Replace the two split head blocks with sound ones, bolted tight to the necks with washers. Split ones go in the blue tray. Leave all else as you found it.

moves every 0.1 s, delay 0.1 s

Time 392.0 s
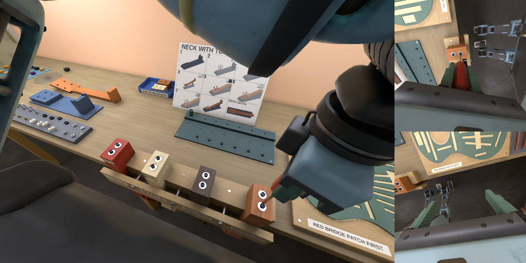C548 R602540242500600501594500465110e625506171 L536560273500600500433500426026e465489299 E520548

L500504500
L500504500
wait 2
L500500500
L500497500
L500497501
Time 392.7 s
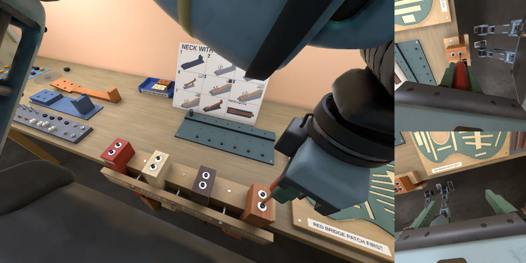C548 R602540242500600501594500465110e625506171 L536560273500600500433500426026e465490299 E520548

L500499502
L500502502
L500504501
L500504500
hold
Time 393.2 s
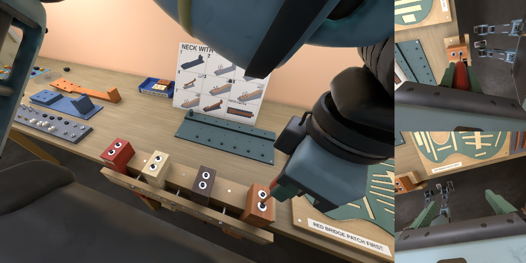C548 R602540242500600501594500465110e625506171 L536560273500600500433500426026e464490299 E520548

hold
L500500500
L500497500
L500497499
L499499498
L499502498
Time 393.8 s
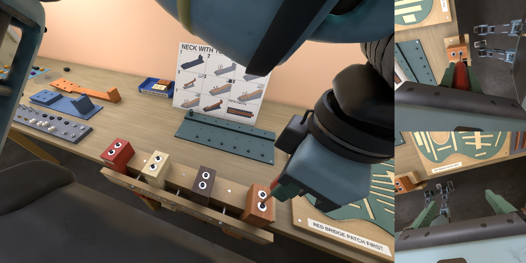C548 R602540242500600501594500465110e625506171 L536560273500600500433500426026e464490299 E520548

L500504499
L500504500
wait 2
L500500500
L500497500
L501497500
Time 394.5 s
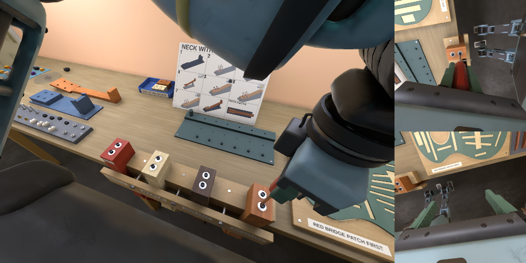C548 R602540242500600501594500465110e625506171 L536560273500600500433500426026e464490299 E520548

L502499499
L501502499
L500504500
L500504500
hold
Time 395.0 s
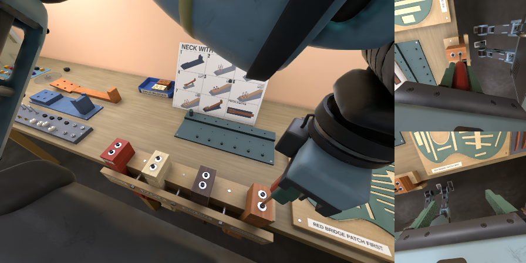C548 R602540242500600501594500465110e625506171 L536560272500600500433500426026e465490299 E520548

hold
L500500500
L500497501
L500497502
L500499502
L500502502e500499498
L501504501
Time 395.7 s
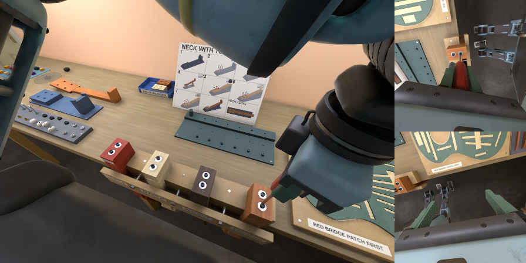C548 R602540242500600501594500465110e625506171 L536560273500600500433500426026e465490299 E520548

L500503500
L500503499
hold
L500503500
L500502500
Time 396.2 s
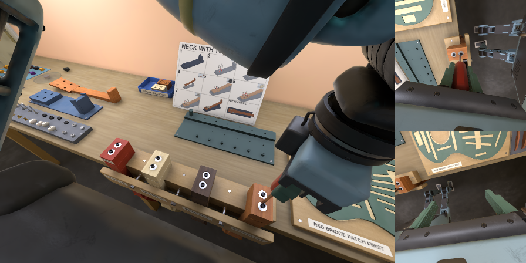C548 R602540242500600501594500465110e625506171 L536560273500600500433501426026e465489299 E520548

L500500500
L500497500
L498497500
L497499499
L498502499
L500504500
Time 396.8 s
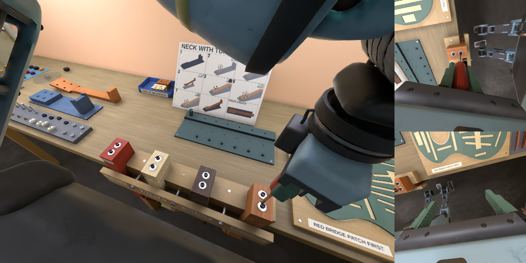C548 R602540242500600501594500465110e625506171 L536559273500600500433500426026e464489299 E520548

L500504500
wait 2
L500500500
L500497500
L502497500
L503498499
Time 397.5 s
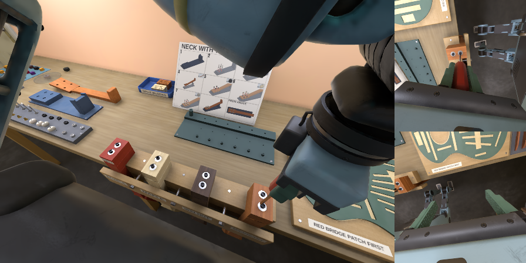C548 R602540242500600501594500465110e625506171 L535559273500600500433500426026e464489299 E520548

L503502499
L501505499
hold
hold
hold
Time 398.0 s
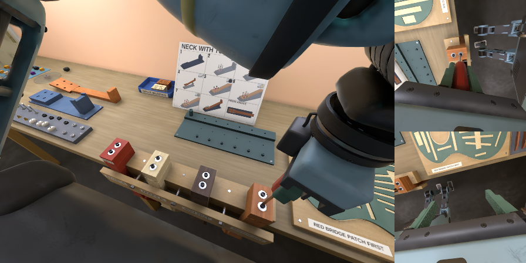C548 R602540242500600501594500465110e625506171 L536560272500600500433501426026e465490299 E520548

L500500500
L500497500
L498497499
L497498499
L497502499
L499505500
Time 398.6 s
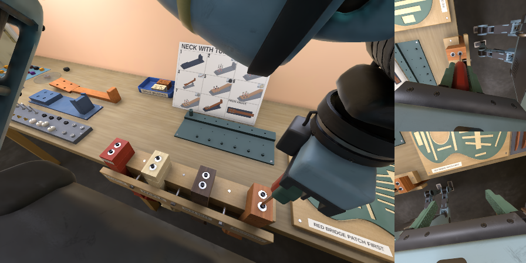C548 R602540242500600501594500465110e625506171 L536559272500600500433500426026e464489299 E520548

hold
hold
L500500500
L500497501
L501497502
L502498502
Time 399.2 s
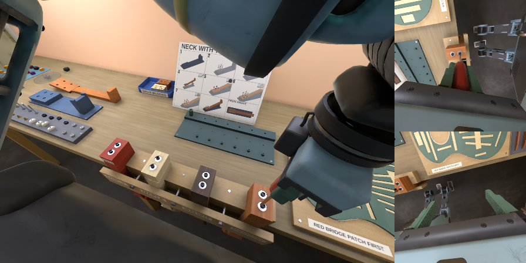C548 R602540242500600501594500465110e625506171 L535559272500600500433500426026e464489299 E520548

L502502501
L501505501
hold
hold
L500500500
L500497500
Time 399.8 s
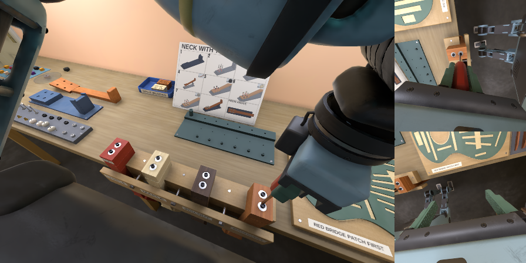C548 R602540242500600501594500465110e625506171 L536560273500600500433500426026e465490299 E520548

L498497500
L497498499
L498502499
L499505500e500498499
hold
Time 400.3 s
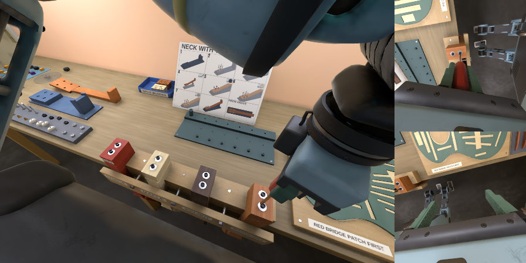C548 R602540242500600501594500465110e625506171 L535560273500600500433500426026e464490299 E520548

hold
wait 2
L500500500
L500497500
L502497499
L504498499
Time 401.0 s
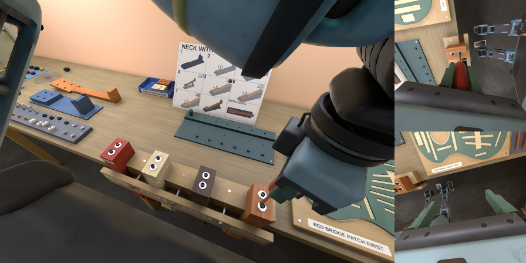C548 R602540242500600501594500465110e625506171 L535560273500600500433500426026e464489299 E520548

L503502499
L501505499
hold
hold
L500499500
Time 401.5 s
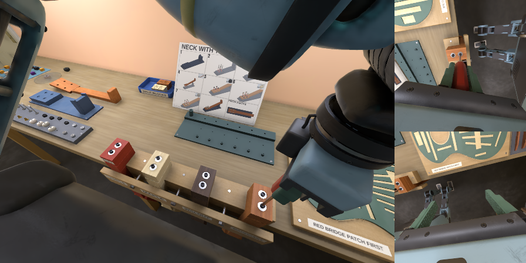C548 R602540242500600501594500465110e625506171 L536560272500600500433500426026e465489299 E520548

L500497501
L498497503
L497499503
L498502502
L499504501
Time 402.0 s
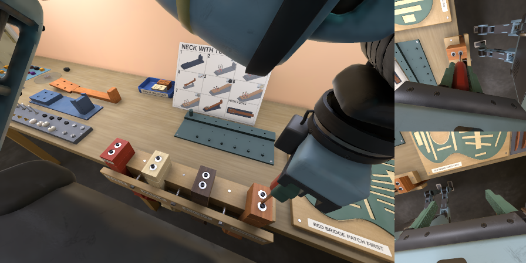C548 R602540242500600501594500465110e625506171 L536560273500600500433500426026e464489299 E520548

L500504501
hold
L500500500
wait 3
L500500500
L500501500500504500500
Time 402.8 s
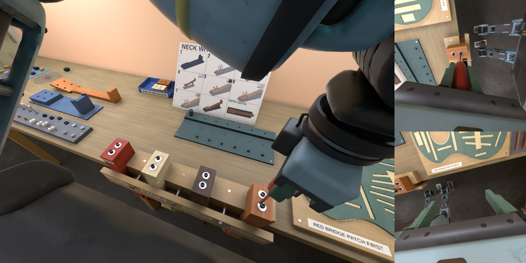C548 R602540242500600501594500465110e625506171 L535561273500600500433500426026e464490300 E520548

L500501501500523500500
L501500501499543500500e502515512
L501500501499553500500
L501500500500555500500
L501500500500555500500e505519511
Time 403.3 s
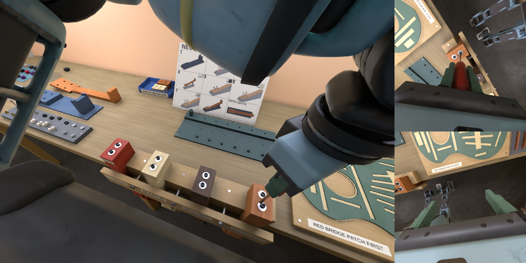C548 R602540242500600501594500465110e625506171 L536561274500600500405500470026e465496304 E520548

L501500500500551500500
L501500500500532500500
hold
hold
hold
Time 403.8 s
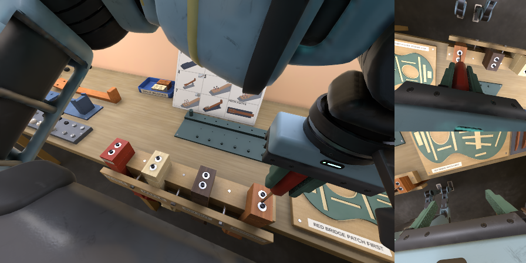C548 R602540242500600501594500465110e625506171 L536561274500600500408500539026e467503308 E520548

L500500500500522500500
L500501500500544501500e504514506
L500501500499552501500
L501500499499551500500e504515506
L501500499500552500500
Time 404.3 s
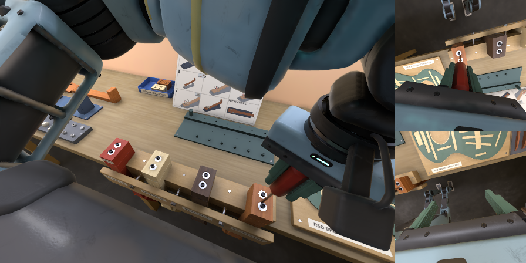C548 R602540242500600501594500465110e625506171 L536561274500600500439500579026e468508310 E520548

L500500498500552500500
L500500498499552501500e504516505
L500500499498552501500
L499500498498553501500e503514504
L499500497499553501500
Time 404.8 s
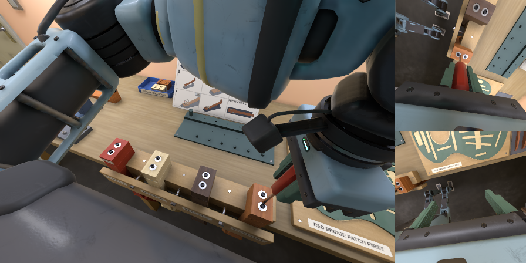C548 R602540242500600501594500465110e625506171 L536561273501600501531499595026e470516313 E520548

L498500497499552501500
L498501497498553502500e502506501
L498501497498552502500e500500500
L498500497498552502500e500503501
L497500497497552502500e501502500
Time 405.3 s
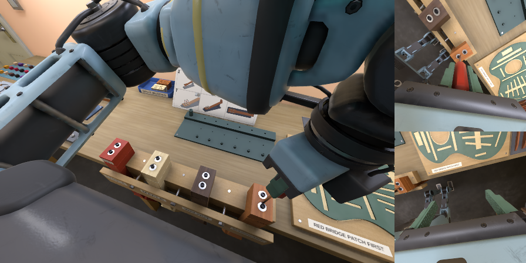C548 R602540242500600501594500465110e625506171 L536562273501600502596498527026e471520313 E520548

L497500497497553502500e498500501
L499499497498553501500
L499500498498553501500e499499500
L499500498498553501500e498497500
L499500499498552501500
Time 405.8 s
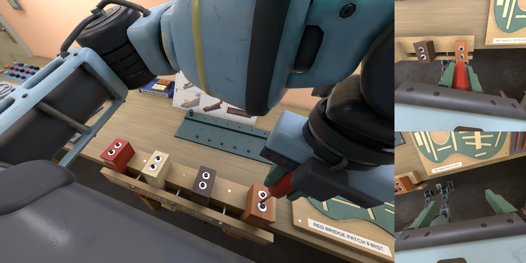C548 R602540242500600501594500465110e625506171 L536562273500600502576501435026e471520314 E520548

L499500499499552500500
L500500500498548500500
L500497499
L500494499499499500500
L500495498500473500500
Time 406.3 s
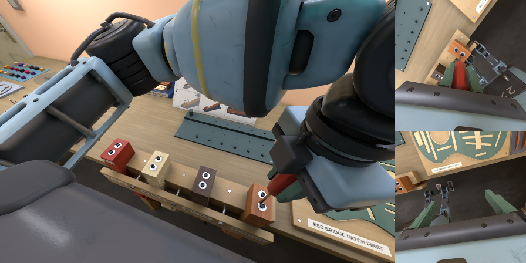C548 R602540242500600501594500465110e625506171 L535561273500600501505501400026e472525315 E520548

L500498498499455500500
L501500499500448500500
L501500500500447500500
L501500499500446500500e496485497
L500500499501447500500
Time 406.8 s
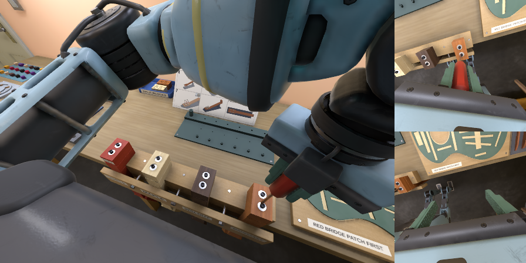C548 R602540242500600501594500465110e625506171 L536560273500600500573500431026e472521314 E520548

L500500499501446500500
L501499500500446500500e495484496
L501499501500446500500
L501500500501446500500
L501500500501446500500e495483494
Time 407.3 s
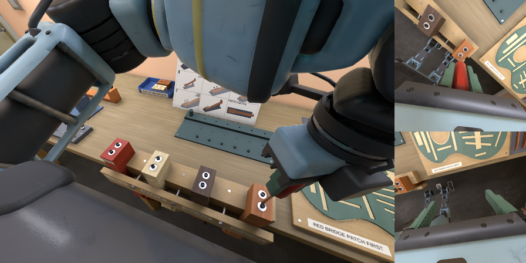C548 R602540242500600501594500465110e625506171 L536560273500600500597500524026e469512312 E520548

L501499500500447499500
L501499501500447499500e495483493
L500500501500446500500
L500500501500446500500e496482491
L500500501500447500500
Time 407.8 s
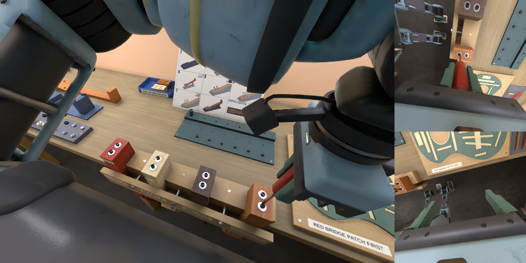C548 R602540242500600501594500465110e625506171 L536560273500600500531500595026e467503308 E520548

L500499501501446500500e497481488
L500499501501446500500
L499500500500447500500e496480486
L499500500500447500500
L499499500500448500500
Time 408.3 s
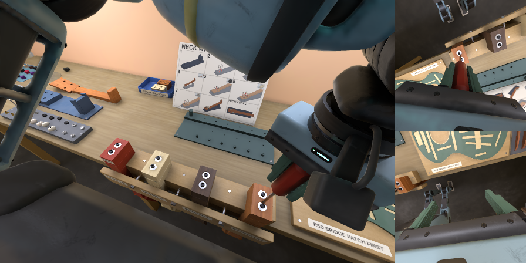C548 R602540242500600501594500465110e625506171 L536560274500600500436500577026e465493302 E520548

L499500500500448500500
L499500500501449500500e498491492
L499500500501449500500e499497498
L499500500500449500500e499498499
L499499500500449500500
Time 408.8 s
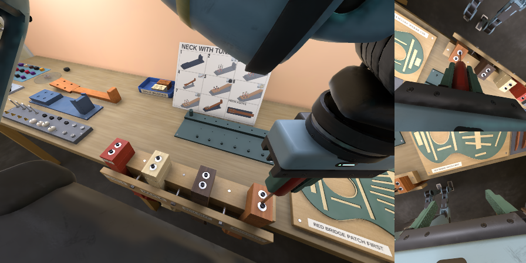C548 R602540242500600501594500465110e625506171 L536560274500600500400500491026e464487297 E520548

L499501500501464500500
L500502500501485500500e500501500
L500504500
L500505500e501509509
L500506500
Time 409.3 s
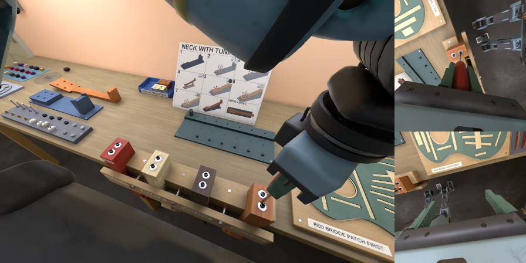C548 R602540242500600501594500465110e625506171 L536560274500600501418500443026e464485295 E520548

hold
hold
L500503500e500505505
L500500500e500507507
Le500507507
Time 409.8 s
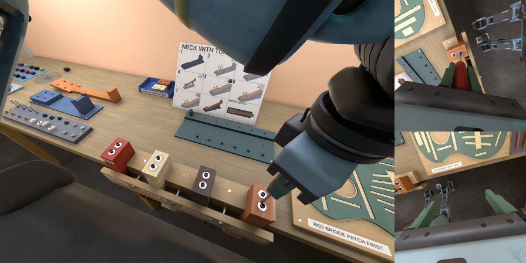C548 R602540242500600501594500465110e625506171 L536560274500600501418500443026e464487297 E520548

L501500501
L501503500
L500505500
L500506500
hold
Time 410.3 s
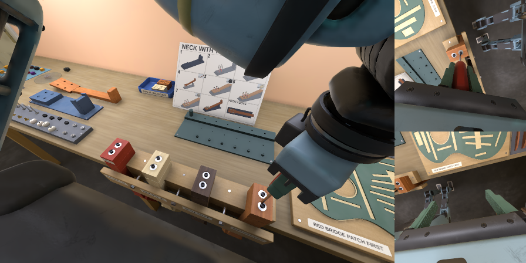C548 R602540242500600501594500465110e625506171 L536560274500600501418500443026e464489299 E520548

hold
L500503500
L500500500
L500500499
hold
L500503499
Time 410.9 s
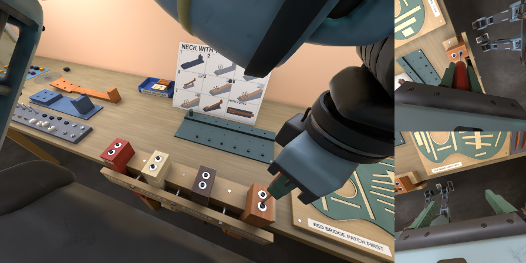C548 R602540242500600501594500465110e625506171 L536560273500600500418500443026e464489299 E520548

L500505500
L500506500
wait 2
L500503500
L500500500
L499500500
hold
